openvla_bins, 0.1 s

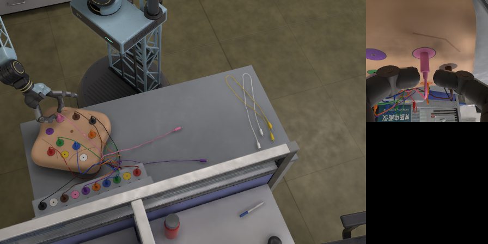R -557 -33 1910, 51 61 61, 50 -78 37, 16, tips 0 -21 158, 30 114 166, 0 18 159, -30 111 167. Base. Camera 1811, 6 -48 -88

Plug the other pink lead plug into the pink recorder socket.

138 122 119 134 119 134 26 128 128 128 128 128 128 128 128 128 128 130 127 128 128 128
